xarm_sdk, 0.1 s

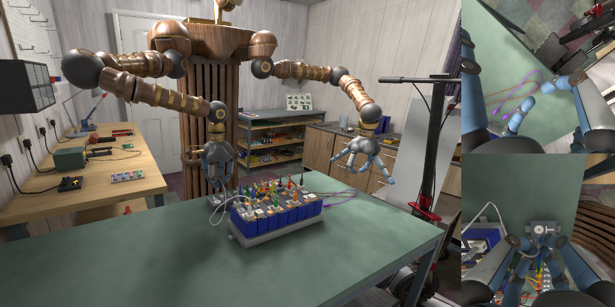R 442 -186 122, 0 -1 -100, -71 71 0, 7, tips 0 -12 178, 13 1 180, 0 14 179, -13 0 179. L 591 473 100, 1 0 -100, 1 100 0, 24, tips 0 22 162, 146 0 157, 0 -22 162, -146 0 158. Base. Camera 1189 -501 529, -84 42 -33, 45 90 1
right.set_servo_cartesian([442.2, -186.1, 121.8, -179.7, -0.3, -135.1])
right.set_gripper_position(29)
right.move_thumb(0.0, -11.9, 178.4)
right.move_index(13.0, 1.3, 180.2)
right.move_middle(0.3, 14.5, 179.2)
right.move_ring(-13.3, 0.3, 179.0)
left.set_servo_cartesian([591.3, 473.0, 100.1, 180.0, 0.4, 179.3])
left.set_gripper_position(104)
left.move_thumb(0.0, 21.9, 162.5)
left.move_index(146.4, -0.1, 157.2)
left.move_middle(0.3, -21.6, 162.5)
left.move_ring(-146.1, 0.3, 157.5)
base.move(0.0, 0.0, 0.0)

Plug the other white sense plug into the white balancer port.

right.set_servo_cartesian([441.9, -186.7, 117.4, -179.7, -0.4, -135.1])
right.set_gripper_position(0)
right.move_thumb(0.0, 1.4, 170.2)
right.move_index(-10.2, -0.5, 165.1)
right.move_middle(0.3, -6.6, 166.2)
right.move_ring(7.8, 0.4, 165.9)
left.set_gripper_position(103)
left.move_thumb(0.0, 22.1, 162.2)
left.move_index(146.7, -0.1, 156.9)
left.move_middle(0.3, -21.4, 162.5)
left.move_ring(-145.5, 0.3, 157.4)
base.move(-0.1, 0.0, 0.0)
